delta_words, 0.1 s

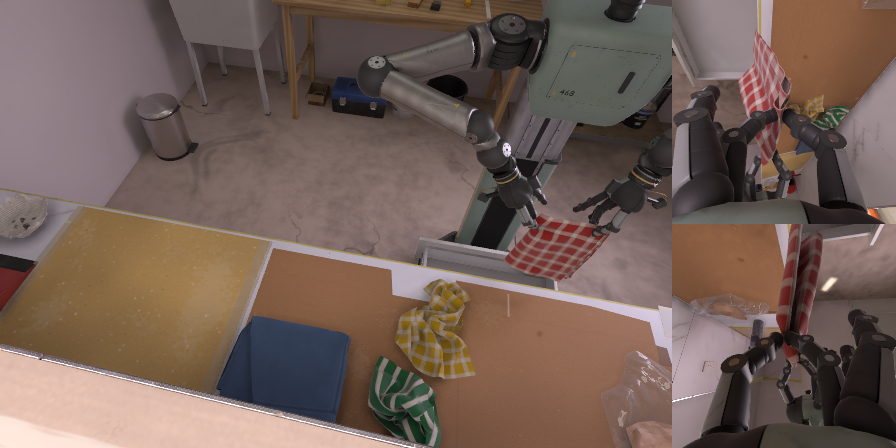R 516 853 663, 60 73 -32, 34 12 93, 0, tips 0 -9 146, 23 77 145, 0 8 148, -23 77 146. L 657 837 626, -31 92 -24, -13 -29 -95, 0, tips 0 6 144, 23 -77 145, 0 -11 147, -23 -84 143. Base. Camera 1979, 0 79 61, 100 -1 0

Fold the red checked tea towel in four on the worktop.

R left 1 away 1 tipaway 0t500527484i500500501m500460473r500501500 L right 0 tipaway 0t500478487i500500500m500538476r500495497 B499520499
